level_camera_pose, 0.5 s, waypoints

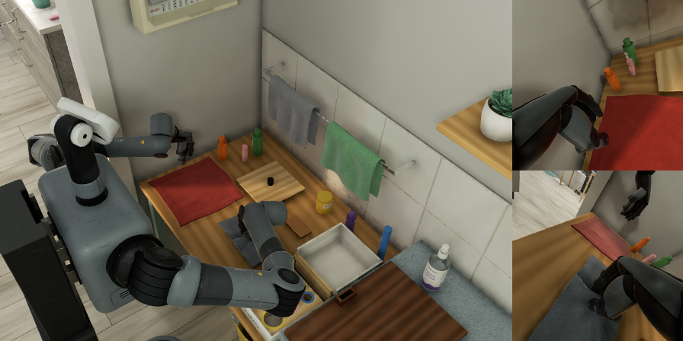R -24 1334 1069, 0 100 1, -56 -1 83, 6, tips 17 32 123, 24 53 124, 6 54 124, -13 49 121. L -245 1235 1336, 3 100 -9, -25 -8 -96, 30, tips 17 -24 124, 26 -70 125, 6 -71 125, -15 -70 121. Base. Camera 1354, 0 70 72, 100 0 0
R494833517500600501444499583006t500500500i500500500m500500500r500500500 L439809584503600491475492404030t500500500i500500500m500500500r500500500 B500500500

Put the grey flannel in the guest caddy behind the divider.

R494818517499600500444500583000t503527490i499486494m500491496r500498500 Lr500501500
